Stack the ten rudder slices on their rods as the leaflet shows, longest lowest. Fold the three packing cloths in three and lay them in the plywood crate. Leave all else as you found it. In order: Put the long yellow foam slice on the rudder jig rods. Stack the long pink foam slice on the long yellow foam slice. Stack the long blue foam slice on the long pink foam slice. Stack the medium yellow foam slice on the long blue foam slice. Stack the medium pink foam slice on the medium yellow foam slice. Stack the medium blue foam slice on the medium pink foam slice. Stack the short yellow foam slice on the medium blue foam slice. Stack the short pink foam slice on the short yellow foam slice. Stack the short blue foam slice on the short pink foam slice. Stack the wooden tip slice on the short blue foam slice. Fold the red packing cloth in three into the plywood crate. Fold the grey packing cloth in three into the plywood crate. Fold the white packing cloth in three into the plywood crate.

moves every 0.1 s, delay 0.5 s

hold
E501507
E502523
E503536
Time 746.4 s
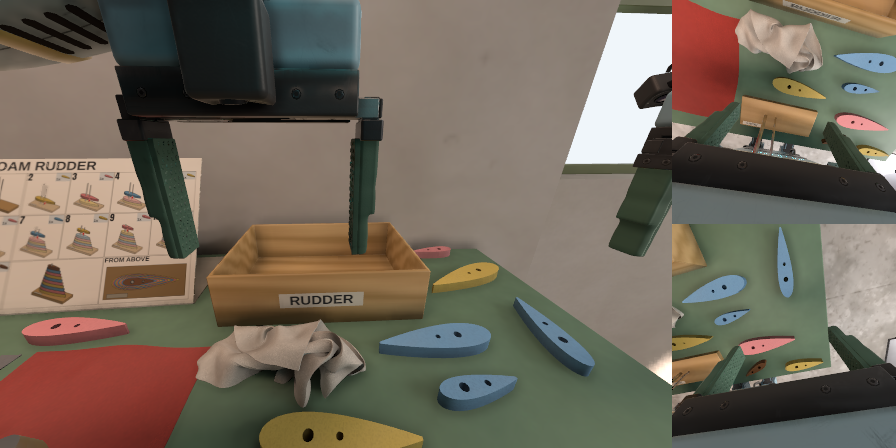C520 R580524297501600500600499505110e618491234 L487520287499600500600501505110e422501270 E497520

E502534
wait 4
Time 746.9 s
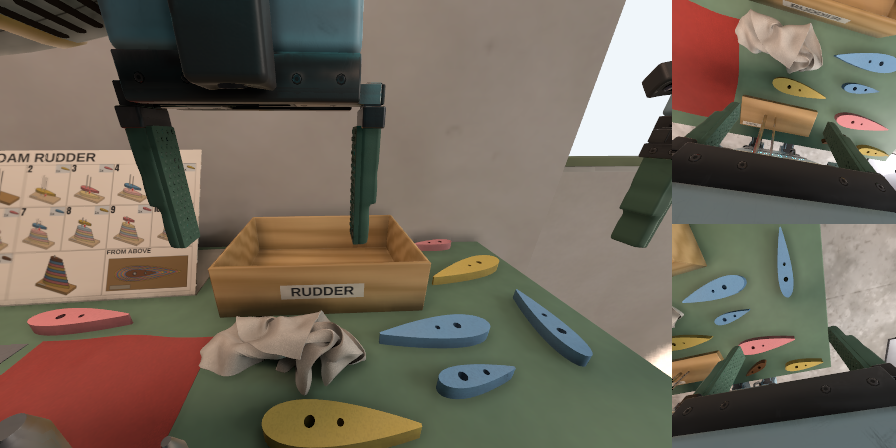C524 R580522297501600500600499504110e618490233 L488519287499600500600501505110e422499270 E497524

hold
hold
hold
hold
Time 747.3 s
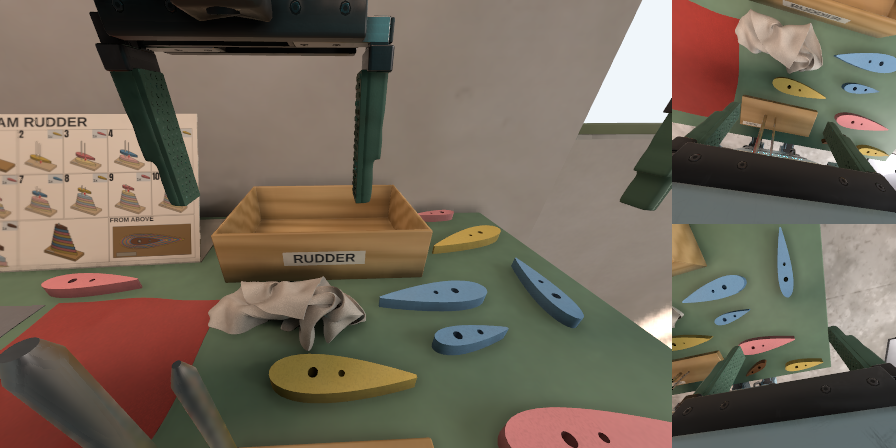C528 R580521297501600500600499504110e618488233 L488517287499600500600501504110e422498271 E498528

R500501500 L500501500
Re501497500 Le499498500
hold
Re502494499 Le498496500
Re502493499 L500501501e497496501
Re502491499 Le497494500
Re503492500 Le496494500
Re503490499 Le496493500
Re503489499 Le496492500
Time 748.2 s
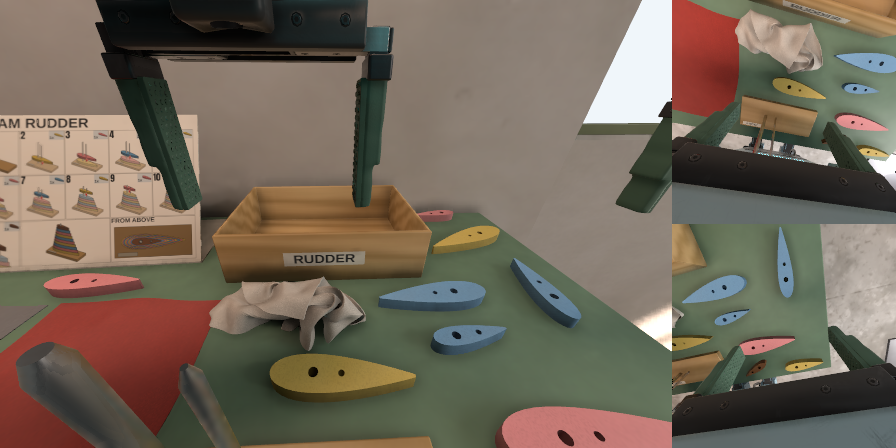C528 R580522297501600501600499504110e618488233 L488519288499600500600501504110e422498272 E498529

R500501500e503488499 Le496492500
Re503488499 Le496491500
Re503487499 L500501501e496490500
Re503486499 Le496490499
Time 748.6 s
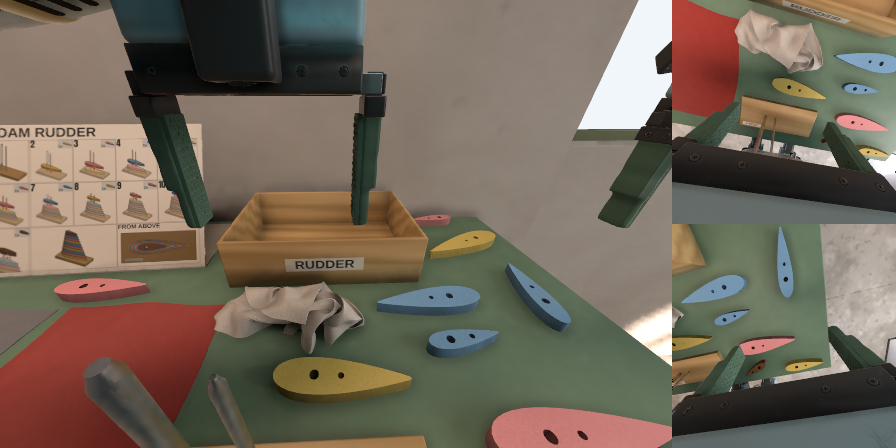C528 R580528299501600501600499504110e619490234 L488524290499600500600501504110e420501273 E498529

Re503485500 Le496490500
Re503484500 Le496489500
Re503484500 Le496488499
Re503485500 Le496489499
